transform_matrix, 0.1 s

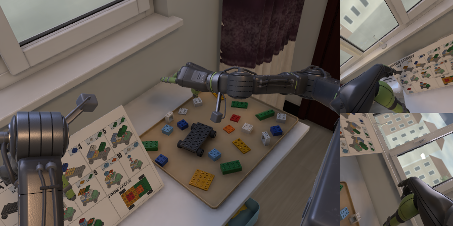R 546 -244 244, 64 -33 -70, 77 34 54, 72, tips 15 -12 123, 16 105 124, 6 44 74, -10 40 66, -21 39 60. L 533 249 366, 0 0 -100, -100 0 0, 96, tips 15 12 123, 21 -106 124, 4 -106 125, -13 -107 122, -28 -104 102. Base. Camera 116 385 835, 45 -59 -67, -84 -53 -9
right matrix: -0.060 0.770 0.636 0.546 0.881 0.340 -0.328 -0.244 -0.469 0.540 -0.699 0.244; gripper: 0.072; thumb: 0.015 -0.012 0.123; index: 0.016 0.105 0.124; middle: 0.006 0.044 0.074; ring: -0.010 0.040 0.066; little: -0.021 0.039 0.060
left matrix: 0.001 -1.000 -0.002 0.533 -1.000 -0.001 -0.001 0.249 0.001 0.002 -1.000 0.366; gripper: 0.096; thumb: 0.015 0.012 0.123; index: 0.021 -0.106 0.124; middle: 0.004 -0.106 0.125; ring: -0.013 -0.107 0.122; little: -0.028 -0.104 0.102
base: 0.000 0.000 0.000

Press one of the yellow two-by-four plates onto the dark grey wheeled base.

right matrix: 0.036 0.899 0.436 0.516 0.969 0.075 -0.235 -0.250 -0.244 0.431 -0.868 0.201; gripper: 0.071; index: 0.016 0.106 0.124; middle: 0.006 0.043 0.075
left matrix: 0.001 -1.000 -0.001 0.533 -1.000 -0.001 -0.001 0.249 0.001 0.001 -1.000 0.366
